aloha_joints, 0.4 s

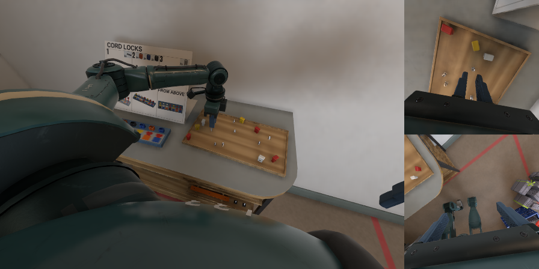R joints 98 50 -76 125 -74 103 -103, 343 -176 1032, 0 0 -100, 0 -100 0, 110. L joints 69 56 -77 93 78 -86 -31, 481 316 832, 0 -1 -100, 92 40 0, 19. Torso joints 355. Base. Head 40 48. Camera 90 50 1281, 52 43 -74, 64 -77 0
[1.196, 0.980, -1.337, 1.618, 1.368, -1.499, -0.542, 0.18, 1.716, 0.880, -1.330, 2.181, -1.287, 1.802, -1.796, 1.00, 0.355, 0.000, 0.000, 0.000, 0.690, 0.837]

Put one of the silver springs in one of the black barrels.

[1.181, 0.983, -1.340, 1.605, 1.360, -1.481, -0.556, 0.18, 1.716, 0.879, -1.330, 2.180, -1.287, 1.802, -1.796, 1.00, 0.355, 0.000, 0.000, 0.000, 0.690, 0.837]
